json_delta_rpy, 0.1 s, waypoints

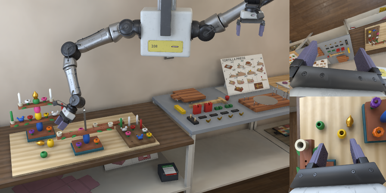R 372 -595 147, 38 -56 -74, -83 -56 0, 58. L 405 414 719, 0 0 -100, 0 -100 0, 94. Base. Camera 1999 90 1037, -92 -10 -39, -11 99 0

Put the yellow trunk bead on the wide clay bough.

{"right": {"position": {"x": 3.1, "y": -21.4, "z": -32.4}, "rotation": {"roll": -16.1, "pitch": -11.0, "yaw": 0.6}}, "left": {"position": {"x": -0.1, "y": 0.2, "z": -0.8}}}
